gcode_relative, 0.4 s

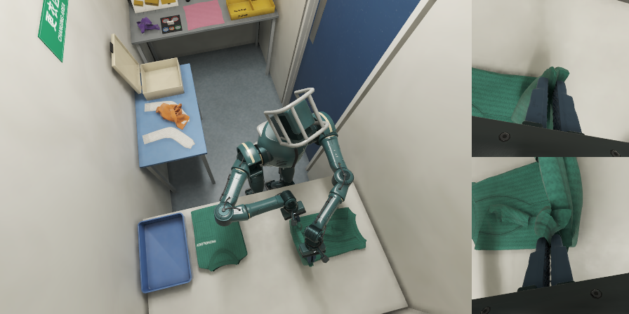R 410 -110 244, 44 19 -88, -10 -96 -25, 4. L 605 -146 244, 51 -11 -85, -21 -98 0, 8. Base. Camera 462 -441 1505, -37 14 -92, 42 91 -3

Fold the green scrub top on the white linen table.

T1 G91 G1 X-0.8 Y-8.1 Z-0.2 A0.0 B0.0 C-0.5 S0.0
T2 G91 G1 X-2.2 Y-9.0 Z0.5 A0.0 B0.2 C-0.6 S6.5
M100 (base) -0.1 4.4 0.7
